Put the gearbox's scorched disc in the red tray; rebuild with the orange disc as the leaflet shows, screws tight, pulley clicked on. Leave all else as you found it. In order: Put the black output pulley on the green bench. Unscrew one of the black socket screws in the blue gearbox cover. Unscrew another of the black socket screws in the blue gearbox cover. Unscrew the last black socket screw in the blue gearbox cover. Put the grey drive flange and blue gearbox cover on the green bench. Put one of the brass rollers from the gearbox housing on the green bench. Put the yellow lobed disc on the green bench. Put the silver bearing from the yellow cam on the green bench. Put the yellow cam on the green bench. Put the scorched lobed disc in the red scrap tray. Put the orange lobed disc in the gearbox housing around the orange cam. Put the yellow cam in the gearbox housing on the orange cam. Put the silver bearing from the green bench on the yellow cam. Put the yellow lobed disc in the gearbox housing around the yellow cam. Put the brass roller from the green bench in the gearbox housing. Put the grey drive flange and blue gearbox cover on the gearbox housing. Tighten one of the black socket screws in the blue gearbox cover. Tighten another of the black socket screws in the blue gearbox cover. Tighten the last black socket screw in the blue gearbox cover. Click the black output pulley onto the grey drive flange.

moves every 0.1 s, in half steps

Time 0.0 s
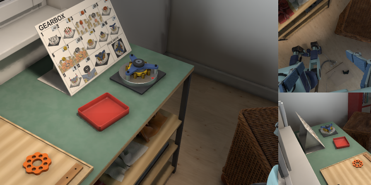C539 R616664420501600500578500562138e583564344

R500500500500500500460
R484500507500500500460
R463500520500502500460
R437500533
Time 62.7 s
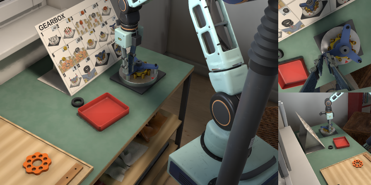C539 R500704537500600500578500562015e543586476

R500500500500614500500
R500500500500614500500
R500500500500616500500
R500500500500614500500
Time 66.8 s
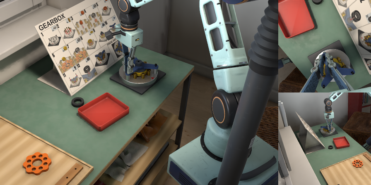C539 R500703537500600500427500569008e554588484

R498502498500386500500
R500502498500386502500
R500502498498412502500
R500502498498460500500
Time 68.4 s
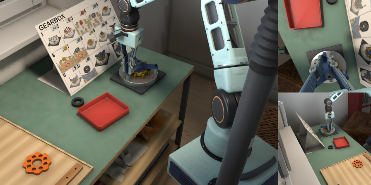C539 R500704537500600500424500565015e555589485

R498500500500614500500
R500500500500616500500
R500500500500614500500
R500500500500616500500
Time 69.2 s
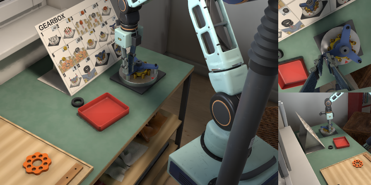C539 R500704537500600500578500563015e543586476

R500498500500614500500
R500500500500614500500
R500500498500614500500
R500502500500616500500
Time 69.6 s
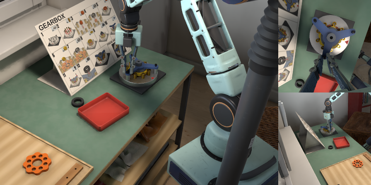C539 R500704537500600500600500491015e537586472

R500500500500614500500
R500500500498616500500
R500500500498616500500
R500500502500616500500
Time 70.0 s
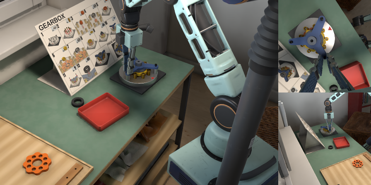C539 R500704537500600500557500418015e531587469

R498502500500614500500
R500502498500614500500
R500500500500612498500
R500500500500590498500
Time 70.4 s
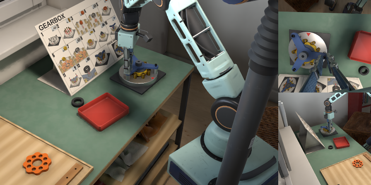C539 R500704537500600500466500406015e524589465

R500500500500542500500
R502500500500510500485
hold
hold
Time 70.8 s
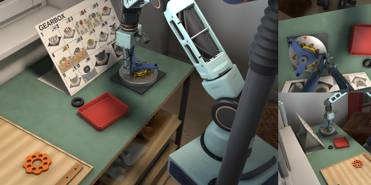C539 R500704537500600500456500410009e523589464

hold
R498500502500472500500
R498500502500426500500
R500500502500396502500
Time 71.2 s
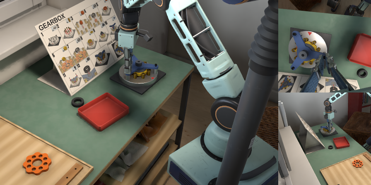C539 R500704537501600500491500400008e525589465

R500500502500386502500
R500500502502384502500
R500500502502384500500
R500500502500384500500
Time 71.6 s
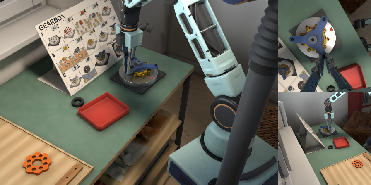C539 R500704537501600500571500429008e531587468

R500500502500386500500
R500500502500384502500
R500500502500386502500
R500500502500386500500
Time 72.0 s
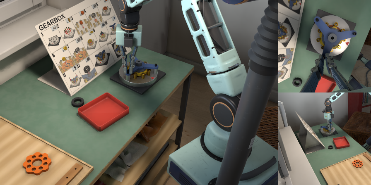C539 R500704537500600500600500508008e537586472

R500500502500384500500
R500500502500384502500e535500522
R500500502500386502500
R500500502500384500500
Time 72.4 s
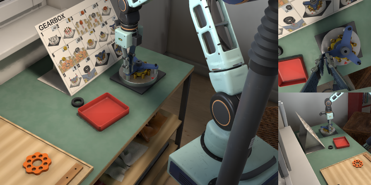C539 R500704537500600500557500582008e543586477

R498500502500386500500
R500500500500386502500
R500500500500386502500
R500500500500384500500
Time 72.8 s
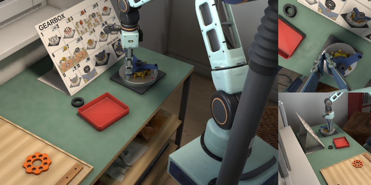C539 R500704537500600500474500597008e549587481

R500500500500384500500
R500500500500386502500
R500500500500386502500
R500500500500386500500
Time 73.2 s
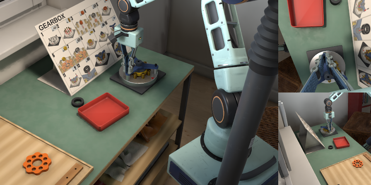C539 R500704537500600500410500543008e555589485

R500500500500386500500
R500500500500410500500
R500500500500458500500
hold
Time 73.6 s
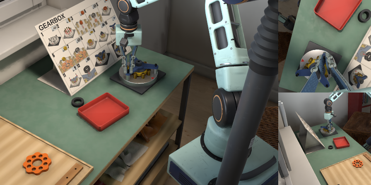C539 R500703537501600500400501492008e559591488

hold
R500500500500502500514
R500500500500500500506
hold
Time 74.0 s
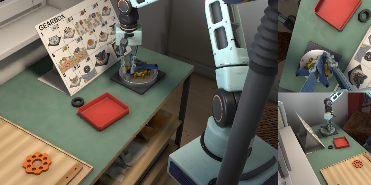C539 R500703537501600500400501492016e559591488

hold
R500500500498510500500
R500500500500550500500
R500500500500592500500
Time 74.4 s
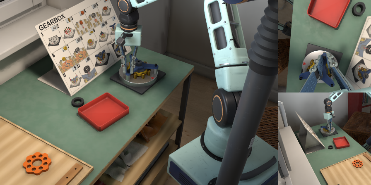C539 R500703537500600500402500518014e558590487

R500500498500610500500
R500500500500614500500
R500500500500614500500
R500500500500616500500
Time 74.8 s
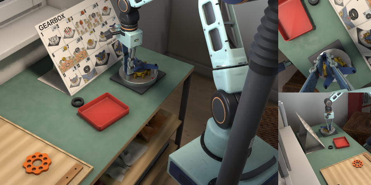C539 R500704537500600500450500586014e552588483

R500500500500614500500
R500500500500614500500
R500500500500614500500
R500500500500614500500
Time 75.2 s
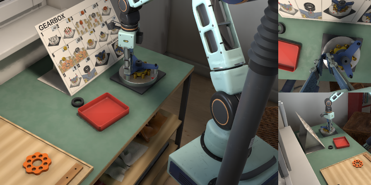C539 R500704537500600500534500594014e546586478

R498500500500614500500
R500500500498616500500
R500500502498616500500
R500500502500616498500
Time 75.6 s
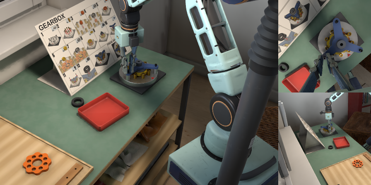C539 R500704537499600500594501534014e540586475

R500500500500614498500
R500500498500614500500
R500500500500616500500
R500500500500616500500
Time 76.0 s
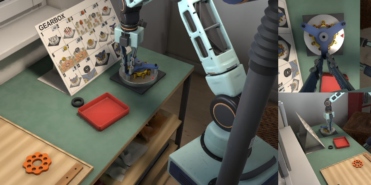C539 R500704537500600500587500450014e534586471

R500500500500614500500
R500500500498614500500e479504487
R498502500498614500500
R500502500500614500500
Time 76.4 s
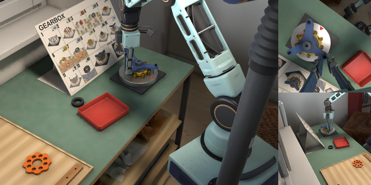C539 R500704537500600500517500401014e529587468

R500500500500614500500
R500500500500606500500
R500500500500566498500
R500500500500522498485
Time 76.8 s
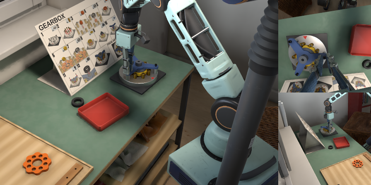C539 R499704537500600500458500409014e524589464

hold
hold
hold
R500500500500492500500
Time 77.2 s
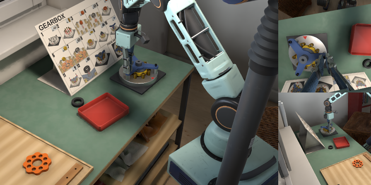C539 R499704537500600500457500410008e523589464

R500500500500450500500
R502500500500406500500
R502500500500388502500
R502500502500384502500
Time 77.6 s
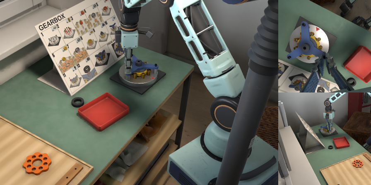C539 R499704537500600500524500403008e528588467

R502500502500384500500
R502500502502382500500
R502500502502384500500
R500500504500384500500
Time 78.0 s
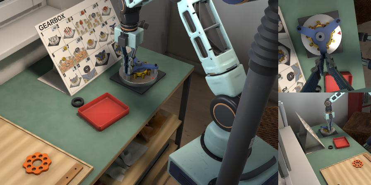C539 R500704537500600500591500458008e534586470

R500500504500384500500
R500500504500384502500
R500500504502382502500
R498500504502384502500
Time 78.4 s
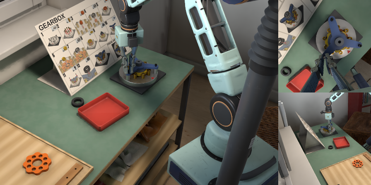C539 R500704537500600500594500533008e540586474

R498500504500384500500
R498500504500384500500
R498500502502384502500
R498500502502384502500
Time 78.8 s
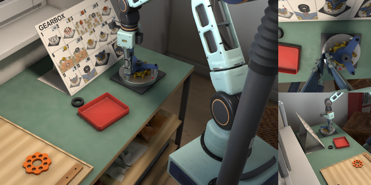C539 R500704537500600500523500597008e545586478

R498500502500382502500
R498500502500384500500
R498500500500384500500
R498500500500386500500
